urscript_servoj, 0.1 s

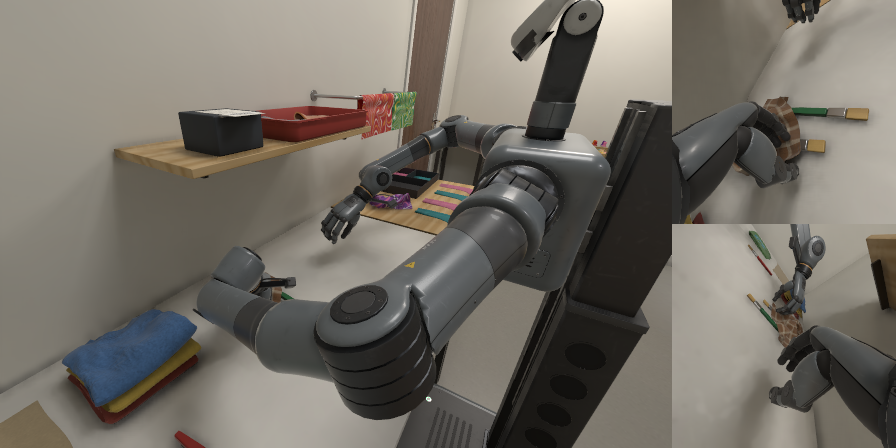R joints 72 69 -88 109 -83 20 144, 502 -31 872, 31 9 -95, 20 97 16, 36, tips 17 21 123, 26 73 124, 6 73 125, -15 74 121. L joints 22 81 -43 93 -67 41 126, 515 294 809, 0 -1 -100, -64 77 -1, 37, tips 17 -20 123, 26 -73 125, 6 -73 124, -15 -73 121. Torso joints 605. Base. Camera 85 688 1317, 46 -77 -43, -85 -52 2
servoj([1.2583, 1.1979, -1.5396, 1.9023, -1.4547, 0.3406, 2.5095]) # right
rq_move(160) # right
set_thumb([0.017, 0.021, 0.123]) # right
set_index([0.026, 0.073, 0.124]) # right
set_middle([0.006, 0.073, 0.125]) # right
set_ring([-0.015, 0.074, 0.121]) # right
servoj([0.3829, 1.4084, -0.7557, 1.6223, -1.1674, 0.7161, 2.2005]) # left
rq_move(158) # left
set_thumb([0.017, -0.020, 0.123]) # left
set_index([0.026, -0.073, 0.125]) # left
set_middle([0.006, -0.073, 0.124]) # left
set_ring([-0.015, -0.073, 0.121]) # left
set_torso([0.605])
set_base([0.000, 0.000, 0.0000])

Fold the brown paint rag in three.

rq_move(159) # right
set_ring([-0.015, 0.073, 0.121]) # right
servoj([0.3823, 1.4062, -0.7564, 1.6197, -1.1675, 0.7150, 2.1983]) # left
set_base([0.000, 0.000, 0.0001])
